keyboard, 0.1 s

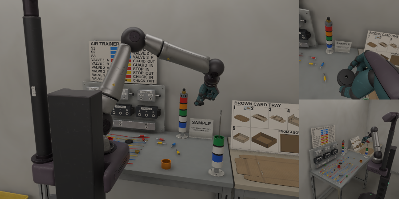R 246 299 1202, -35 91 23, 54 0 84, 30, tips 15 15 124, 14 75 126, 6 44 68, -10 41 61, -21 40 55. Base. Camera 641, 0 24 97, 100 -1 0

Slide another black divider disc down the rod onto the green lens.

> d17 r6 s13 e1 x15
